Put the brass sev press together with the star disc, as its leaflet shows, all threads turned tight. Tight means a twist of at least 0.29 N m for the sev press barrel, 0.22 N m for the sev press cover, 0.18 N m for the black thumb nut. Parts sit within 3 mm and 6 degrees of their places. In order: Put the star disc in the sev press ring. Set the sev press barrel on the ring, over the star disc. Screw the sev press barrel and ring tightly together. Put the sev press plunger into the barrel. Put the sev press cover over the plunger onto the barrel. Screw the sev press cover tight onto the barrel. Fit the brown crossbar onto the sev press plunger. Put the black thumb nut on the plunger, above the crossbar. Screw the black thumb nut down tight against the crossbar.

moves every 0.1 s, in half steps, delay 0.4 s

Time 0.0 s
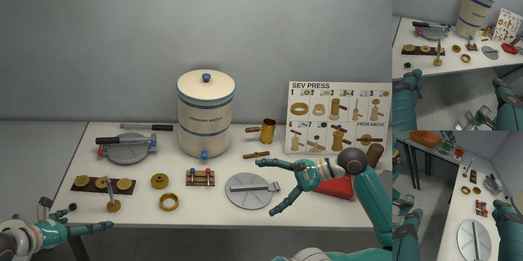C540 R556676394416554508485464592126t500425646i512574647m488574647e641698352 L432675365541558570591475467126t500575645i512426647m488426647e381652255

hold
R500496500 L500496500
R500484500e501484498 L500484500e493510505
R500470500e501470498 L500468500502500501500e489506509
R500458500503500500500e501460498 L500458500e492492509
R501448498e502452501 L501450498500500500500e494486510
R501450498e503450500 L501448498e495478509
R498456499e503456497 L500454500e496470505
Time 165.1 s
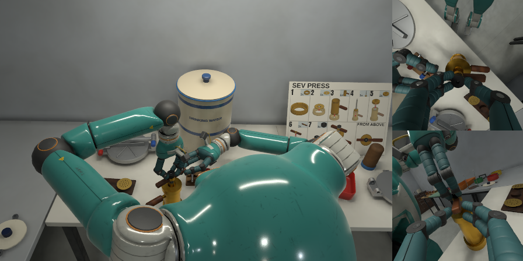C540 R496693426427503432437536569017t500483645i512516647m488517647e607683439 L485685417501600500424501435017t500520645i512486646m488486647e421632378

L500500500500488500500t500502500i500498500m500498500
L500498500500482500500t500503500i500497500m500497500
Rt500500501 L500496500500466500500t500504500i500496500m500496500
L500496500500448500500t500505500i500492500m500491500e498490499
L500498500500428500500t500502500m500493500
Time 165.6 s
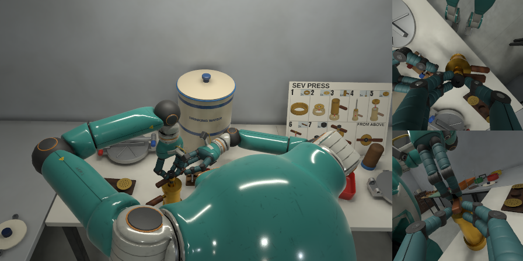C540 R496692426427503432437536569016t500483645i512516647m488517647e607683439 L485685417501600500427501432019t500521646i512485647m488485647e421632378

L500498500500410500500
L500500500498404499500
L500500500498402499500
L500500500500400500500
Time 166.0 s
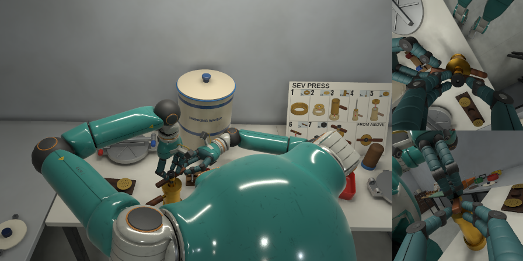C540 R496692426427503432437536569017t500483646i512516647m488517647e607683439 L485685417501600500446501416028t500525646i512481647m488480647e421631378

L500500500500400500500
L500500500500400500500
L500500500500400500500
L500500500500400500500e498494499
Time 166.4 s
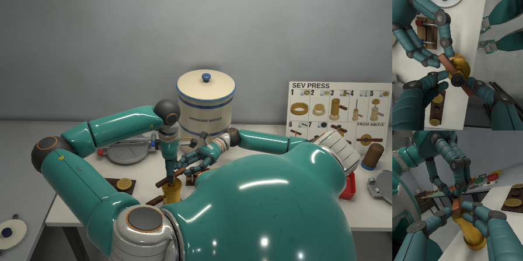C540 R496693426427503432437536569017t500483646i512516647m488517647e607683439 L485684417501600500514499401033t500526646i512476647m488476647e421631378

L500502500500402500500
L500502500500402500500
L500504500498400499500
L500502500500400500500
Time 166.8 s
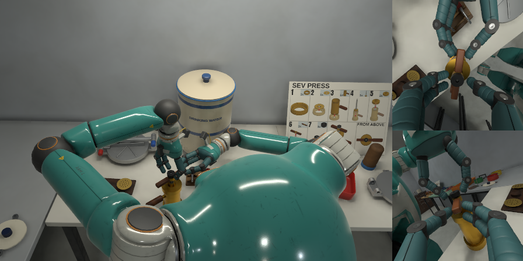C540 R496692426427503432437536569017t500483646i512516647m488517647e607683439 L485684417501600500578499438033t500526646i512476647m488475647e421631378

L500502500500408500500
L500500500500442500500
hold
hold
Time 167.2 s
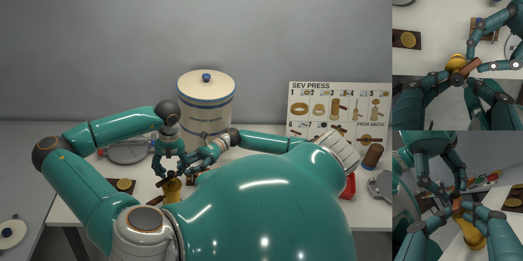C540 R496693426427503432437536569017t500483646i512516647m488517647e607683439 L485685417501600500600499508033t500526646i512476647m488475647e421631378

hold
Lt500495500i500505500m500506500
hold
Lt500495500i500505500m500506500
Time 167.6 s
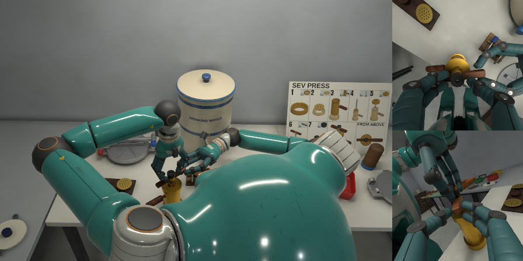C540 R496692426427503432437536569017t500483646i512516647m488517647e607683439 L485685417501600500586499550033t500526646i512476647m488475647e421631378

Lt500495500i500505500m500506500
Lt500495500i500505500m500506500
Lt500500499i500505500m500506500
Lt500497499i500502500m500503499
Lt500490497i500505498m500506497
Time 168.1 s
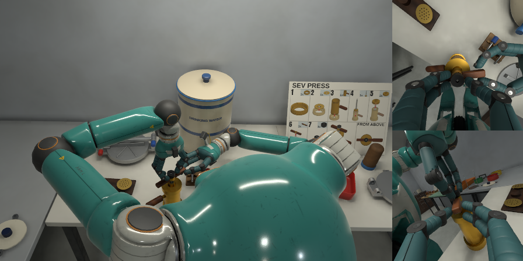C540 R496692426427503432437536569017t500483646i512516647m488517647e607683439 L485685417501600500587499550024t500521646i512480647m488481647e421631378

Lt500484494i500509496m500510495
Lt500483493i500511495m500512495
L500500500500508500500
L500500500500522500500i500511496
L500500500500542500500
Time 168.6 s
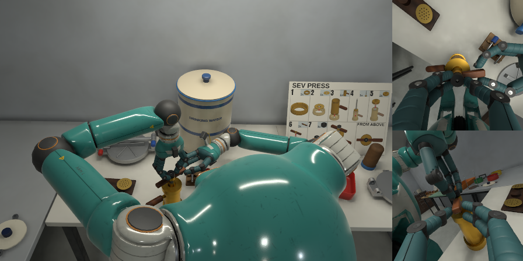C540 R496693426427503432437536569017t500483646i512516647m488517647e607683439 L485685417501600500587499550018t500519646i512484647m488485647e421631378

L500500500500566500500t500485494
Rt500500499 L499500502501584498500
L499500502501598498500
L499500502502606501500
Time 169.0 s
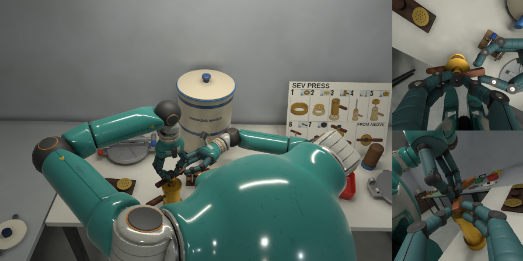C540 R496692426427503432437536569017t500483646i512516647m488517647e607683439 L485685417501600500592499539016t500517645i512484646m488485646e421631378

L500500500502608501500
L500500500500610500500
L499500502500610500500
Rt500500501 L500500503500610500500
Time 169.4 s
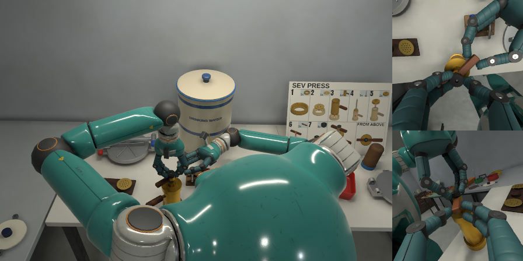C540 R496692426427503432437536569017t500483645i512516647m488517647e607683439 L485685417501600500596499474016t500518645i512484646m488485646e421631378

L502500501500608500500
L502500501500610500500
L500500500500610500500
L500500500502608501500
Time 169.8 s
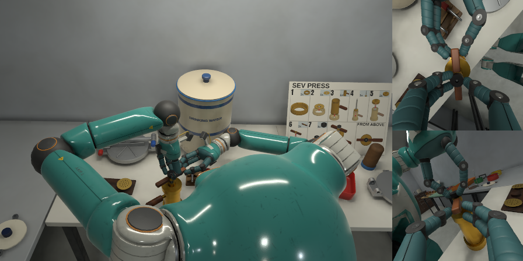C540 R496692426427503432437536569017t500482645i512516647m488517647e607683439 L485685417501600500546499411016t500518645i512484646m488485646e421631378

Rt500501499 L502500501502610501500
L502500501500584500500
L503500500498540499500
hold
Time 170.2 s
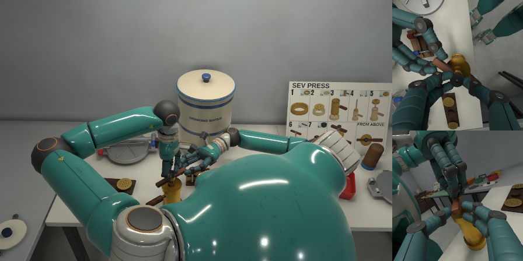C540 R496692426427503432437536569018t500482646i512516647m488517647e607683439 L485685417501600500466500406016t500518645i512484646m488485646e421631378

L503500500500502500500
Rt500502499
hold
L500500500500498500500t500492497i500506498m500506498
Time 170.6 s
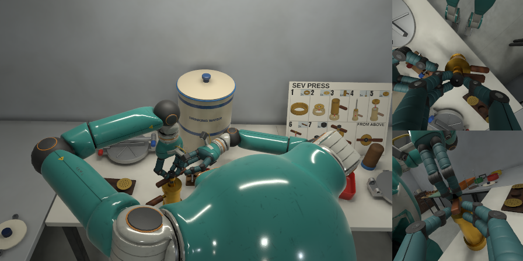C540 R496693426427503432437536569018t500482646i512516647m488517647e607683439 L485685417502600499426501433016t500518645i512484646m488485646e421631378

L500500500500494500500t500501500i500501500m500501500
L501500498500488500500t500501500i500498500m500498500
L501500498500484500500t500502500i500497500m500497500
Rt500501500 L500500500500474500500t500503500i500496500m500496500
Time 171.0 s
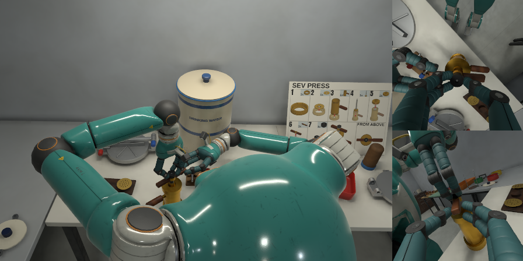C540 R496692426427503432437536569017t500482645i512516647m488517647e607683439 L485685417501600500426501433016t500518645i512484646m488485646e421631378

L500498500500460500500t500506500i500494500m500492500
L500498500500438500500t500506500
Rt500500501 L500498500500416500500t500503500e500492500
Rt500499500 L500500500500406500500i500498500
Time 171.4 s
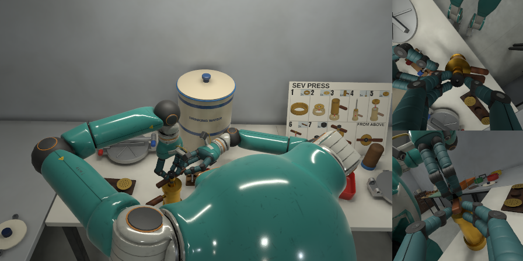C540 R496692426427503432437536569017t500483645i512516647m488517647e607683439 L485685417501600500433501426021t500521646i512482646m488483647e421631378

L500500500500402500500
L500502500498400499500
L500502500498400499500
L500502500500402500500
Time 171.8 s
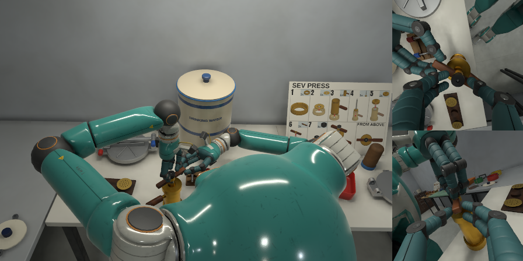C540 R496692426427503432437536569016t500483646i512516647m488517647e607683439 L485685417501600500479500402033t500526646i512476646m488476647e421631378

L500502500500402500500
L500502500500422500500
L500502500500462500500
hold
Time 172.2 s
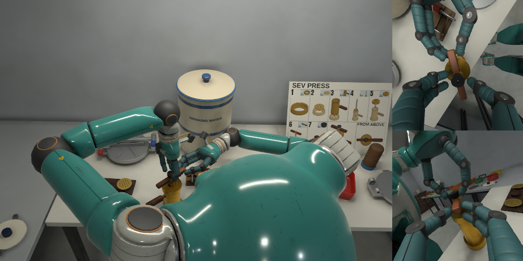C540 R496693426427503432437536569017t500482645i512516647m488517647e607683439 L485685417501600499551499414034t500526646i512476647m488476647e421631378

hold
hold
Lt500495500i500505500m500505500
hold
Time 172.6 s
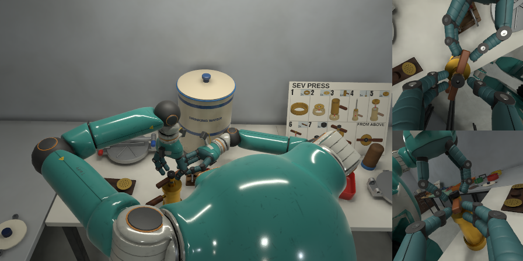C540 R496692426427503432437536569017t500482645i512516647m488517647e607683439 L485686417501600500584499445034t500526646i512476647m488476647e421631378

Lt500495500i500505500m500505500
Lt500495500i500505500m500505500
Lt500495500i500505500m500505500
Lt500500499i500505500m500505500
Lt500501500i500502500m500501500
Lt500487495i500508497m500509497
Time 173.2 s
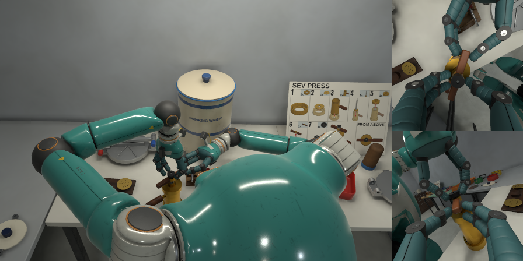C540 R496692426427503432437536569017t500482645i512516647m488517647e607683439 L485686417501600500583499445025t500522646i512480647m488480647e421631378

Lt500474489i500516493m500517493
Lt500466482i500523489m500524489
L500500500500512500500t500469483m500524488
L499500502500534500500i500523489m500525488
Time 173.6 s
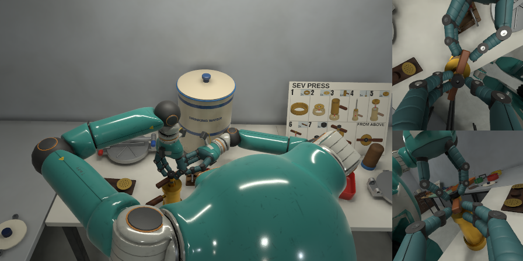C540 R496693426427503432437536569017t500482645i512516647m488517647e607683439 L485686417501600500583499445020t500521646i512484647m488484647e421631378

L499498502500548500500
L500498500500554500500
Rt500501500 L500500500500554500500
Rt500502500 L500500500500554500500
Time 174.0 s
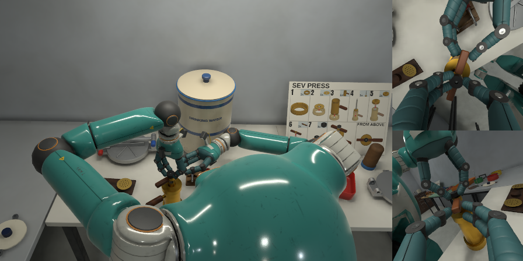C540 R496692426427503432437536569017t500482645i512516647m488517647e607683439 L485686417501600500579499439015t500516645i512485646m488484647e421631378

L500498500501542498500
Rt500503500 L500498500501520498500
hold
Rt500504499
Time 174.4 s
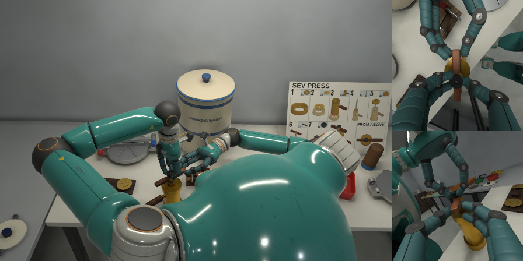C540 R496692425427503432437536569019t500481646i512516647m488517647e607683439 L485686417501600500549499413014t500516645i512485646m488484647e421631378

hold
Rt500505499 L500500500500508500500
L500500500500522500500
Rt500505499 L500500500500532500500
L500500500500534500500
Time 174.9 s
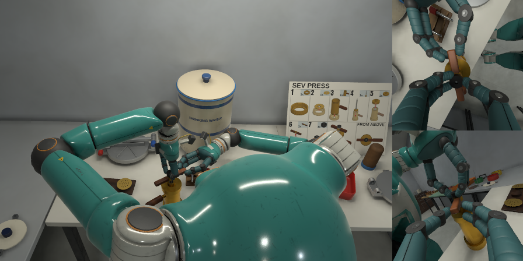C540 R496692425427503432437536569019t500480646i512516647m488517647e607683439 L485686417502600500537500407014t500516645i512485646m488484647e420631377

Rt500505498 L502498501500528500500
hold
Lt500471484m500526487
L501500498
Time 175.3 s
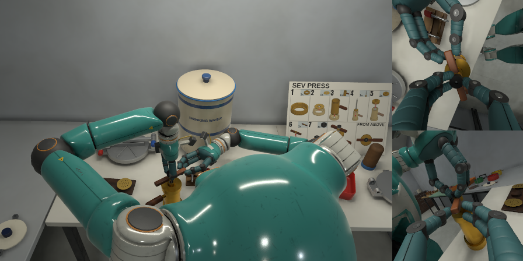C540 R496692425427503432437536569018t500482646i512516647m488517647e607683439 L485686417502600500523500403014t500516645i512485646m488484647e420631377

hold
L500500500500510500500
Rt500504498 L500498500500524500500
L500498500500532500500
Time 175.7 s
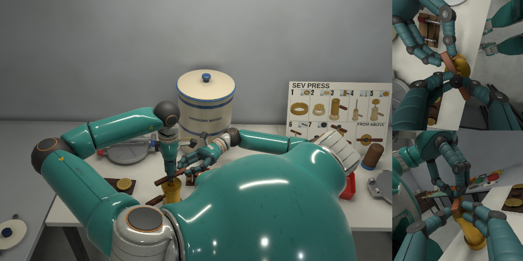C540 R496692425427503432437536569017t500482646i512516647m488517647e607683439 L485686417502600500512500401014t500516645i512485646m488484647e421631377

L502500501500534500500
L502500501500528500500
hold
Rt500506498 L501500498
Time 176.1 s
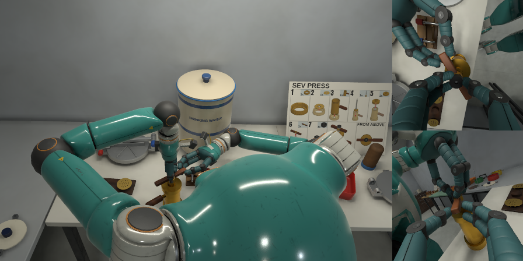C540 R496692425427503432437536569017t500482646i512516647m488517647e607683439 L485686417501600500504500400014t500516645i512485646m488484647e420631377

hold
hold
L501500498500516500500
Rt500507498 L501500498500532500500
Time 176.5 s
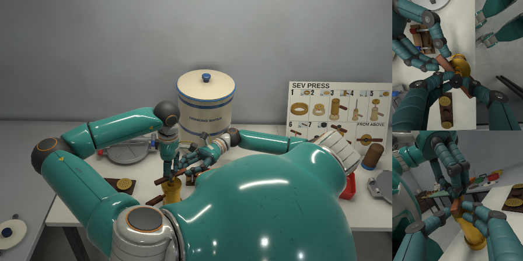C540 R496693425427503432437536569018t500481645i512516647m488517647e607683439 L485686417501600500486500401014t500516645i512485646m488484647e421631377

L503500500500536500500
L503498500500534500500
L503498500498522499500
hold
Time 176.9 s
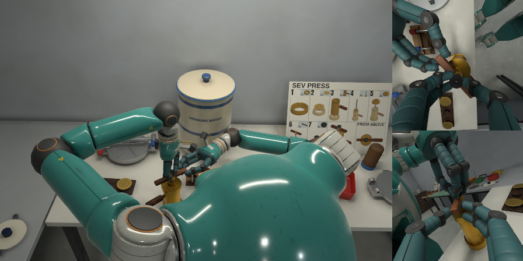C540 R496693425427503432437536569018t500481645i512516647m488517647e607683439 L485686417501600500482501402015t500516645i512485646m488484646e420631377

Rt500507498 Li500525488m500523488
L504498498500502500500
Rt500507498 L504498498500506500500
Rt500507498 L504498498500524500500
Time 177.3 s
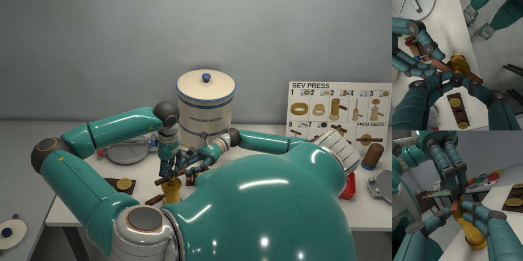C540 R496693425427503431437536569018t500481645i512516647m488517647e607683439 L484686417501600500461501408014t500516645i512484646m488486646e420631377

L504498498500540500500
L505498497500530500500
hold
Rt500508498
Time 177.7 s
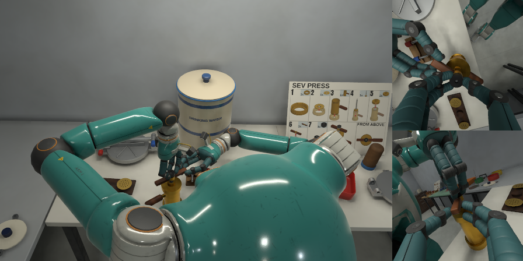C540 R496693425427503431437536569017t500482645i512516647m488517647e607683439 L484686417501600500460500408014t500516645i512484646m488486646e420631377

hold
Rt500504498i500504500m500504500 Lt500477489i500520491m500517492
Rt500496498i500512500m500511500 Lt500492497i500507498m500506498
R498498506t500494498m500511500 L505496497t500501500i500499500m500499500
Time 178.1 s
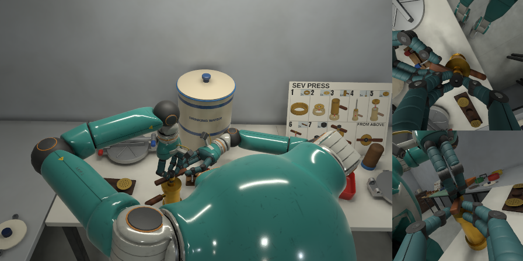C540 R496693425427503431437536569018t500481646i512516647m488517647e608683439 L484686417501600500444501417014t500516645i512484646m488486646e421631377

Rt500494498 L504496498500504500500t500502500i500498500m500498500
R500498503t500496499 Lt500503500i500497500m500497500
R505500504t500497500 L501494498t500503500i500497500m500497500
R510500506 L501488498t500508500i500493500m500490500
R520500517t500498501 L500474500i500494500m500489500
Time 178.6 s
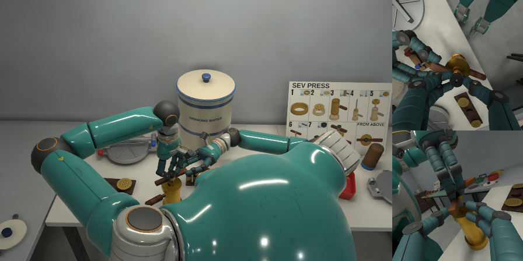C540 R496693426427503432437536569031t500476645i512525647m488525647e607683439 L485685417501600500444501417017t500518645i512482647m488485646e421631378

R529496525t500499501 L497460500498500499500t500505500i500495500m500492500
R536488531 L490446502494504495500m500497500
R544478535e530474508 L480436501491510489500
R551460533e539466507 L463430500488514484500m500501500
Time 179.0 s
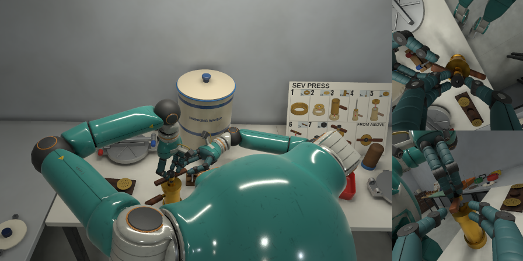C540 R497692427427503432437536569039t500472644i512528647m488528647e608683439 L485684417501600500443501418026t500523645i512479647m488480646e421630378

R557446529e541476496 L444430494487514478500
R560448523e542482489 L434442482495508475500
R555462516e537490485 L431460469508498475500
R543480511e524500484 L439482460519488482500
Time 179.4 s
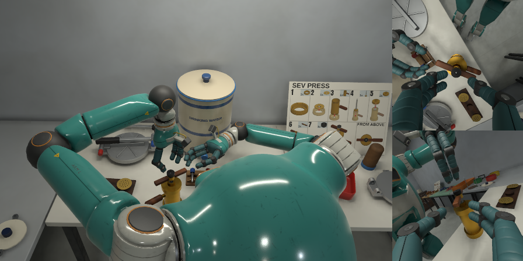C540 R505690433427503432437536569040t500471645i512528647m488528647e613679440 L483673417506600496440500420037t500527645i512474647m488473646e419625376

R529498506e513506485 L453500457523482488500
R515504505e505506491 L469506465521484494500
L483506480515490497500
L492506491506494500500
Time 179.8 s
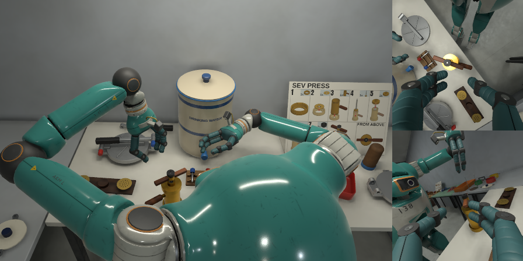C540 R517680439427504432437536569040t500471645i512528647m488528647e622674438 L470660413523597494436511424037t500527645i512474647m488473646e409623362

R500500500
L500500500500500500500
hold
hold
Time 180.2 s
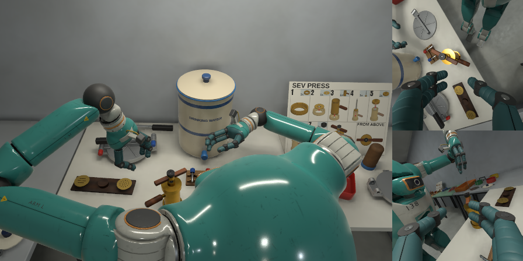C540 R521679440427503432437536569040t500471645i512528647m488528647e624675436 L463660406528595512446526420037t500527645i512474647m488473646e401624342

hold
hold
hold
hold
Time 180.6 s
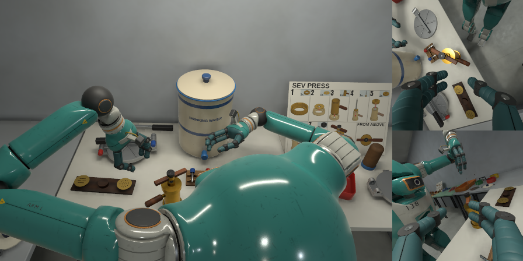C540 R521679440427503432437536569040t500471645i512528647m488528647e624675436 L462660406528595513447527420037t500527645i512474647m488473646e401624341

hold
hold
hold
hold
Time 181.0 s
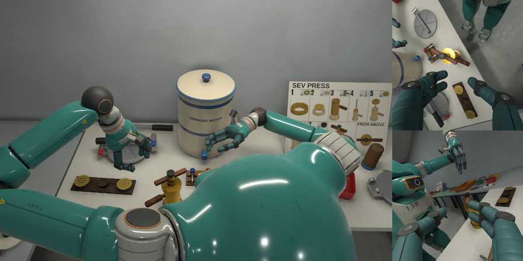C540 R521679440427503432437536569040t500471645i512528647m488528647e624675436 L462660406528595513447527420037t500527645i512474647m488473646e401624341

hold
hold
hold
hold
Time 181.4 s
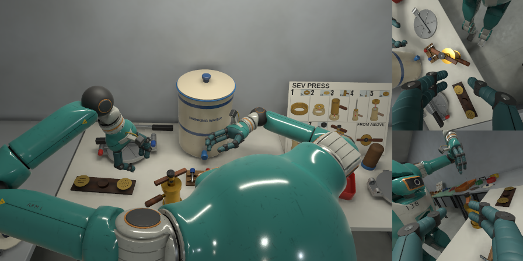C540 R521679440427503432437536569040t500471645i512528647m488528647e624675436 L462660406528595513447527420037t500527645i512474647m488473646e401624341

done
